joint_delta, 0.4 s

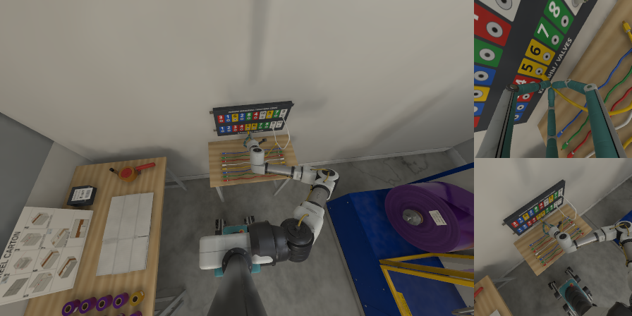R joints 58 48 -89 116 4 -67 -92, 679 -153 170, 81 1 -58, -58 0 -81, 4, tips 0 -12 200, 6 0 196, -7 0 196. Torso joints 432. Base. Camera 45 -13 1137, 44 -4 -90, -9 -100 0

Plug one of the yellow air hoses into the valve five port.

R501500501497501503499506t500504499i482494492m518494492 B500500500
